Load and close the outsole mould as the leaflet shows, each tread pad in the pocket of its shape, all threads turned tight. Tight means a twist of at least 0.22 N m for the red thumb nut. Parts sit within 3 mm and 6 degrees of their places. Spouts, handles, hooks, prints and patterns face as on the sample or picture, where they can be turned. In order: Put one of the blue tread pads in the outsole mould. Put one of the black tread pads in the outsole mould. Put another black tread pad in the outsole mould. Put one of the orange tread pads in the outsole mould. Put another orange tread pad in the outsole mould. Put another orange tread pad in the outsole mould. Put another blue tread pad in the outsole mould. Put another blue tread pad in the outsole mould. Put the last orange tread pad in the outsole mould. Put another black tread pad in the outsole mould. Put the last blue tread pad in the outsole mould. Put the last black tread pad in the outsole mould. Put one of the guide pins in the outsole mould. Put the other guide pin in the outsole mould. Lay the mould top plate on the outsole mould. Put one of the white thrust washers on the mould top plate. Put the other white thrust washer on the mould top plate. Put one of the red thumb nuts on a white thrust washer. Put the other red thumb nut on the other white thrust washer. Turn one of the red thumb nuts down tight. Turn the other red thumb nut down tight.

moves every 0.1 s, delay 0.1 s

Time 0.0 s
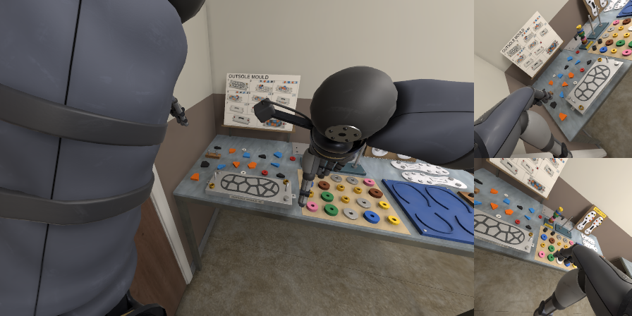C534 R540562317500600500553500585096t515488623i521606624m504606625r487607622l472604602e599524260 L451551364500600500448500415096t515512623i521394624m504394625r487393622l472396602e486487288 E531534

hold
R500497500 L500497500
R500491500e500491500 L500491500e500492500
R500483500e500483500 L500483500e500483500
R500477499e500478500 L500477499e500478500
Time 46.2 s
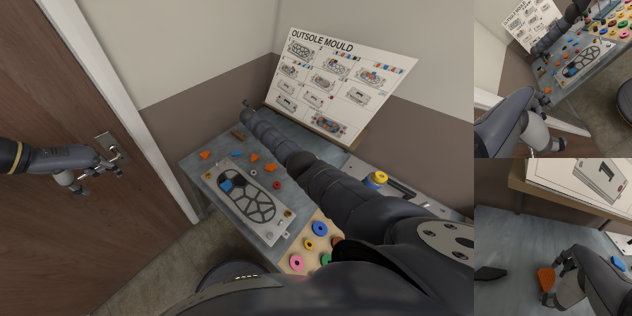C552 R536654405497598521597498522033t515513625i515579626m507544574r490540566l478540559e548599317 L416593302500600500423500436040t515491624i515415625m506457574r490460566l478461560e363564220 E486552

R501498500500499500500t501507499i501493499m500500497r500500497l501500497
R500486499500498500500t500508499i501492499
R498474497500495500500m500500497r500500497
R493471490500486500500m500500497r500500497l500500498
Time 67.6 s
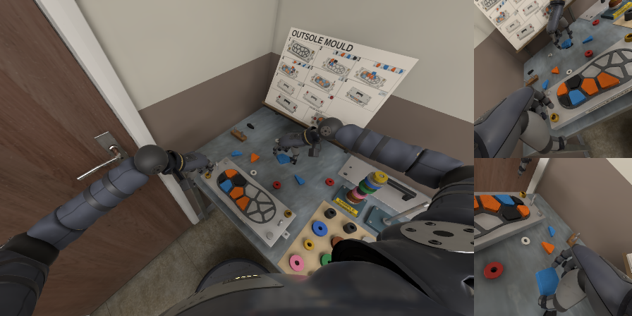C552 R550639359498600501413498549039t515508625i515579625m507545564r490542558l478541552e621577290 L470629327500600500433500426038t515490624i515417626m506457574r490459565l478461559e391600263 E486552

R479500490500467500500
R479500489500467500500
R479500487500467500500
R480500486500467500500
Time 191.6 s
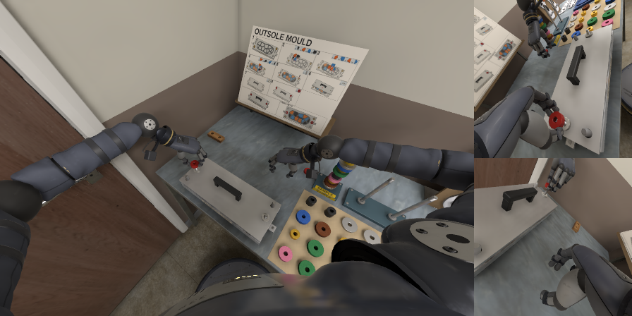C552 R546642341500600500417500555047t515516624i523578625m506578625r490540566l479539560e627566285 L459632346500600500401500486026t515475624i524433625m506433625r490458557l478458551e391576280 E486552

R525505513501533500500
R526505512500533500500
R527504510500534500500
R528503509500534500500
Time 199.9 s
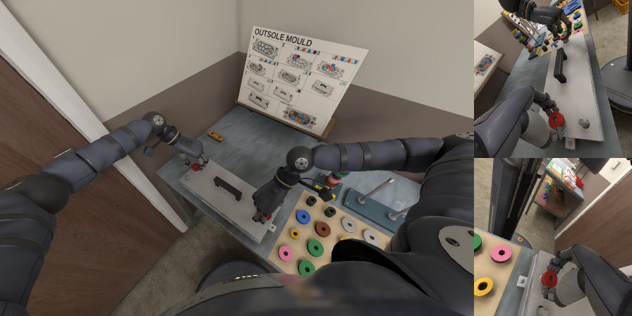C552 R525637297501600498422500438030t516523625i523567626m507568625r490543556l478542551e616567302 L459638346499600497403500524026t515474624i524433625m506434625r490457556l478458551e399579286 E486552

R500499500500498500500t500495500i500507500m500506500r500498502l500499502 L500501499500560501500
R500498500500493500500t500497500m500504500r500499504 L500501499499560501500
R500498500500484500500t499499500i500503500r500498507l501498506 L500501499499556501500e556487519
R500499500501467500500l501499503 L500501499499536500500
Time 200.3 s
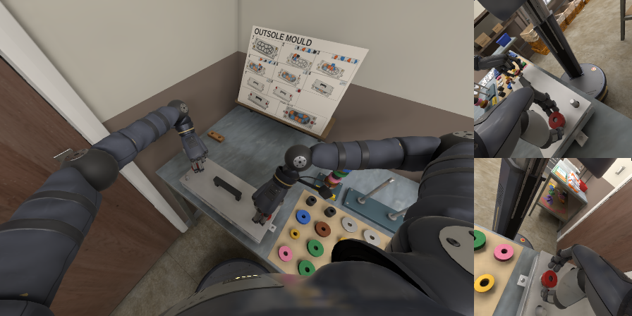C552 R525637297501600498427500431040t516519625i523574626m507574625r490542558l478541553e615567303 L459637346497600499455500589026t516475624i524434625m506434625r490457556l478458551e423575299 E486552

R499500500501453500500r500500504l501498504 L499501500
R497500500500446500500r500500502l501499503e457506535
R498500500500444500500r500500502 Lt499489498
R500500501500444500500r500500502e452502529
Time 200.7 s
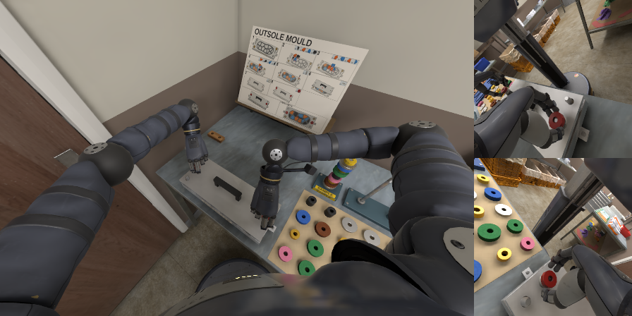C552 R525637297501600500488500401040t515520625i523574626m507574625r490541564l479539558e602570314 L459638346497600499475501597026t516475624i524434625m506434625r490457556l478458551e432573301 E486552

R500500501500444500500r500500502l500500501
R499499500500445500500r500499501l500500501e453498521
R499500499501445500500r500499501
R499500499501445500500e452485516
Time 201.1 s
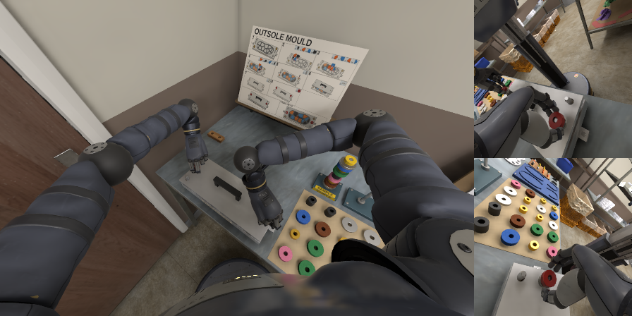C552 R525636297500600500565500424039t515520625i523574626m507574625r490540566l479539559e582570325 L459637346497600499475501597026t516475625i524434625m506434625r490457556l478458551e432573301 E486552

R499500499500444499500e450470517
R500501500500445499500e454472512
R500502500500449499500e461481506
R500502500500468499500
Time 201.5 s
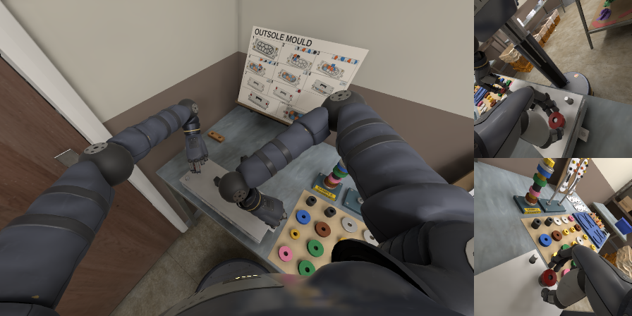C552 R525637297500600500600500496039t515520625i523574626m507574625r490540566l479539559e563561331 L459638346497600499475501597026t515475625i524434625m506434625r490457556l478458551e432573301 E486552

R500500500500488500500
hold
R500500500500501500500
Rt500505500i500495500m500496500 Lt500492498i500505498
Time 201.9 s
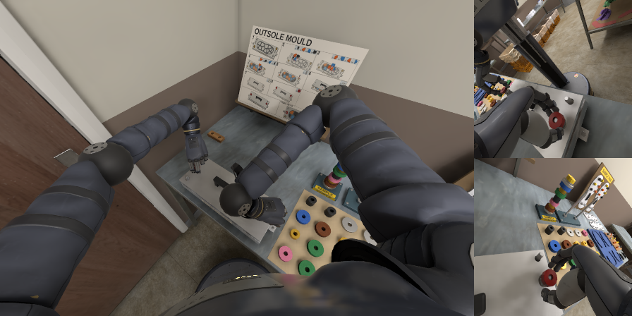C552 R525637297500600500599500516039t515520625i523574626m507574625r490540566l479539559e557558332 L459637346497600499475501597026t515475625i524434625m506434625r490457556l478458551e432572301 E486552

Rt500506500m500495500 Lt500497500i500502500m500501500
R500500500500501500500i500494500m500495500 L500500500t500501500i500499500m500499500
Rt500505500i500494500m500495500 Lt500502500i500498500m500498500
R500500500500501500500t500500499i500494500m500495500 L499500500500498500500t500503500i500496500m500496500
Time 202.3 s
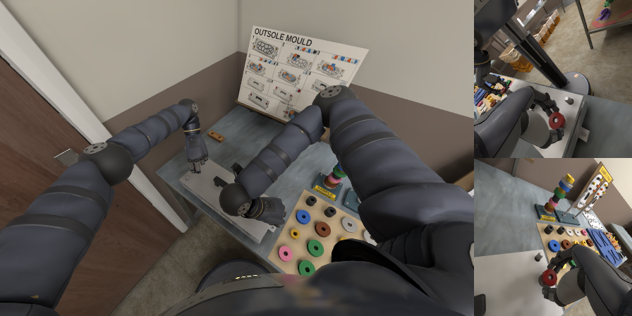C552 R525637296500600501599500514030t515524625i523569626m507569625r490540566l479539559e557559332 L459637346497600499475501597028t515476625i524433626m506433625r490457556l478458551e432573301 E486552

Ri500499500m500495500 L499499500500492500500t500504500i500495500m500495500
R499500500500502500500t501506499i500497499m500499499 L500498500501485500500t500504500i500495500m500495500r500502504l501501504
R499500500500508500500t501511498i499496498m500498498r500500498l500501498 L499498500501471500500t500502500m500496500r500501504l500501503
R499500500500517500500t501513498i499494498m499497498r500500497l501500497 L498499500501457499500r500502507l501502506e455507485
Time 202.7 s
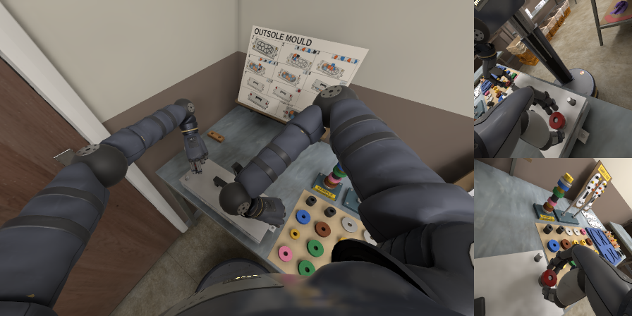C552 R525637296500600500599500512028t515524624i524567626m507567626r490540566l479539559e557559332 L459637346497600499459500591037t515480625i524427625m506428625r490458558l478459552e428573301 E486552

R499500500500534500500e519501499 L498499501501450498500r500500504l500501503
R500500500500549501500t502511498m499495499r500500497l501501497 L499499500501449498500r500500504
R501500500500556501500r500500497l501500498 L500498500501449499500r500500502l500500502
R501500500500557500500i499493499m500494498l500500498 L500498499501449499500r500500502e452505467
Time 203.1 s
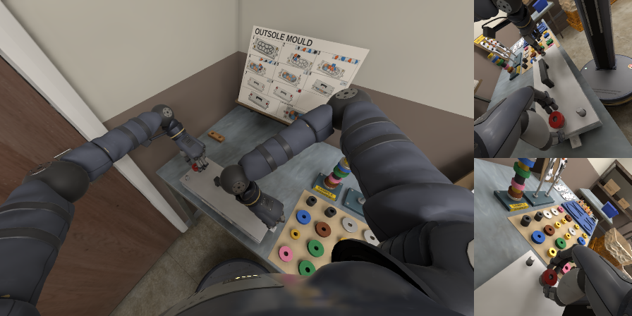C552 R525637297500600501590500457027t514526624i524568625m506568625r490540562l479540556e565560331 L459637346499600499409499541039t515480625i524427625m506426625r490459563l478460556e409577292 E486552

R501500500500557500500r500500497l500500498 L500499499502449499500
R501500499500556501500t503512497l500500498e549501483 L500499499502450499500r500501501l501500502
R501500499500551501500i499493498r500501497l500501498 L500499499501454499500r500501501
R501500500500545501500l500501498 L501499499500459499500
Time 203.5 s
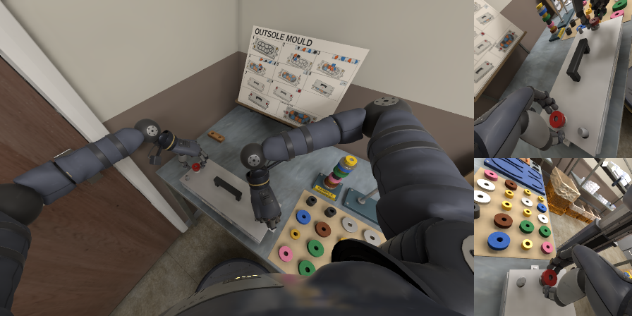C552 R525637297500600501528501404027t514526624i524567626m506567625r490540559l479540553e585562325 L459637346499600500405499469039t515480625i524427625m506426625r490459565l479461559e391578279 E486552

R501500500500543500500 L502500499500462499500r500500501e489503487
R501500499500544500500r500501498l500501499e539497475 L502499499500462500500e497522485
R501500499500545501500 L501500499500460500500e506540484
R501500499500549501500 L500500500500455500500e515543488
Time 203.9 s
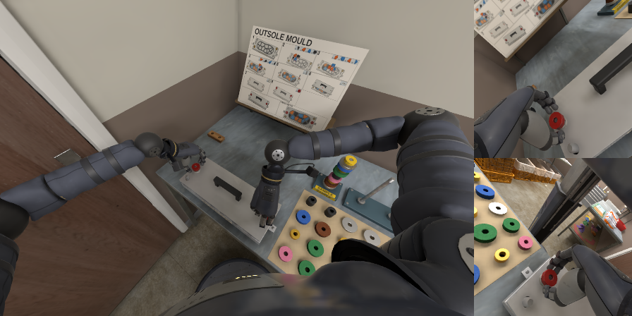C552 R525637297501600500463501407027t514526624i524567625m506567625r490541557l479541552e602562316 L459637345500600500437500423039t515480625i524427625m506426625r490460566l479461559e386580273 E486552

R501500498501553500500r499501499l500501499 L500501500500451500500
R501500498501551501500 L499500501501454501500
R501500498500545501500 L500502501500459501500
R500500498500539501500 L500503500500465500500
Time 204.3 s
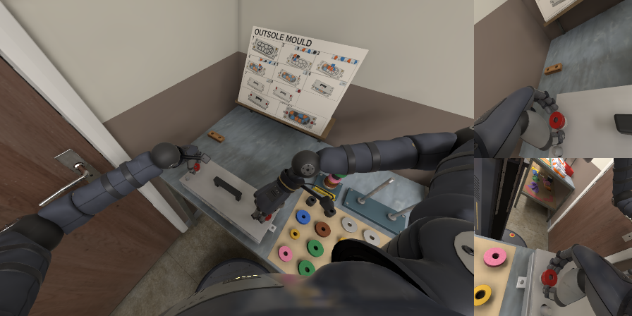C552 R525638297500600500409500458027t514526624i524567625m506567625r490542556l478542551e617561301 L459637346500600501498501400039t515480625i524427625m506426625r490460566l479461559e393595271 E486552

R500500498500524501500 L500502499500478501500
hold
L499501500
L499501500499500500500
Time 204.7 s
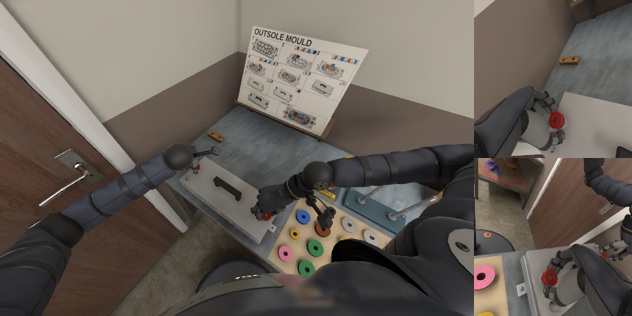C552 R525638297499600500401499486027t514526624i524567625m506567625r490542556l478542551e623561294 L459637346500600501524501403039t515480625i524427625m506426625r490460566l479461559e400599273 E486552

hold
hold
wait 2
L501500499
hold
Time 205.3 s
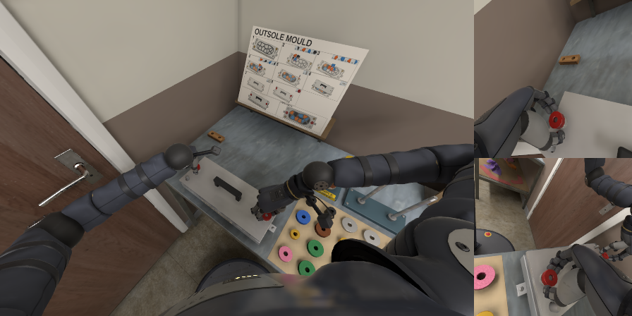C552 R526638297499600500401499485027t514526624i524567625m506567625r490542556l478542551e623561294 L459637345500600500524500403039t515480625i524427625m506426625r490460566l479461559e400599273 E486552

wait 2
Rt502506499i499497499m500497499 Lt500494500i500505500m500505500
Rt500501500i500500501m500499500 L500500499500501500500
Rt500498500i500502500m500502500 Lt500494500i500505500
R500499499500497499500t500497500i500503500m500503500 Lt500494500i500505500m500505500
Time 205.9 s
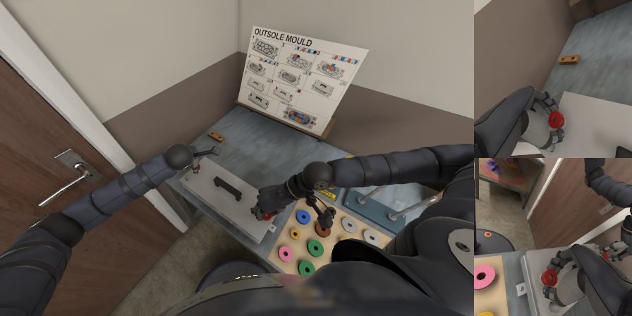C552 R526638297499600500401499485027t514525624i523567625m506567625r490542556l478542551e623561294 L459637345500600500524500403034t515478625i524429625m506428625r490460566l479461559e400599273 E486552

R500498499500492499500t501496500i500504500m500504500 L500500500500501500500t500495500i499500500m500499500
R500498500501485500500t501496500i500505500m500505500r500499502l500499501 L500500500500502500500t500498500i499501500m500501500
R500499501501473500500r500498506l501497503 L500500499500507500500t500494498i499503499m500502499r500500499l500500499
R500500501500461500500r500499505l500499504 L500500500500513500500t501490497i500507498m500506498r500500497l500500497
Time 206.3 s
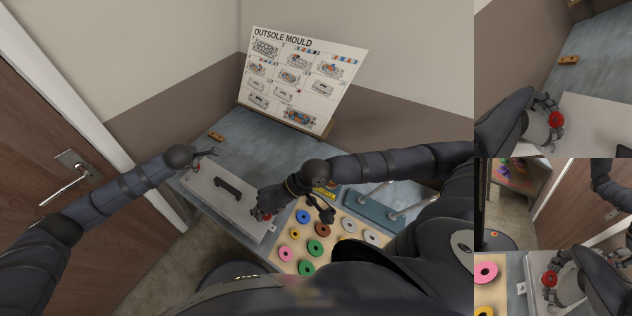C552 R526637296500600500404500474036t514521624i524572626m506572625r490542556l478542551e622561296 L459637346500600500522500402028t515474625i524430626m506430626r490460566l479461559e400599273 E486552

R499500501500454500500l501498504 L500500500500528500500t501489497i500508498m500507498
R499500500500451500500t501500500r500500502l501499506 L499500500500545500500r500500497e472479490
R499499500500452499500r500500502 L500500499500551499500t501489497r500500497l501499498e471467496
R499499500500455499500r500500502 L500500499500549499500l501499498e476454507
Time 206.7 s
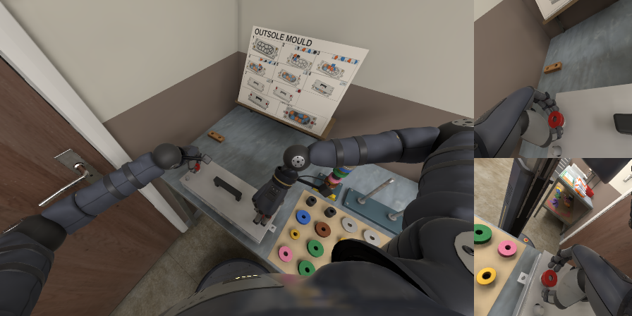C552 R526637297500600501438500421040t514520624i524574626m506574625r490541561l479539556e611562308 L459638345499600500481500402026t515473624i524431625m506431625r490460563l479461557e392594270 E486552

R499500500500459500500r500500502 L500500499500546499500r500500497l501499498e484447515
R500500500500463500500r500500502 L500499500500542499500r500500497l500500498e495459516
R501500500500466499500r500500502 L500499500500538500500
R500500500500467499500r500500502e468499517 L500499500500538500500r500499497l500500498
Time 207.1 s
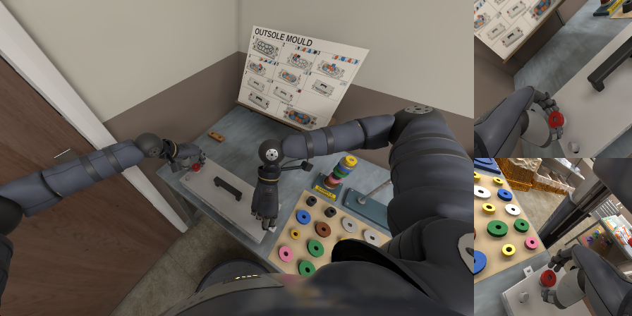C552 R525637297500600500496500400040t515520624i524574626m506574625r490540564l479539559e596563319 L459638345500600500424500435026t515473624i524432625m506432625r490460560l479460554e385575275 E486552

R499500499500464500500 L500500500500541500500
R500500500500461500500 L500500500500545500500
R500500500500457499500e462498514 L500500500500550500500r499499499l500499499
R500500500500453499500 L501500500500554500500
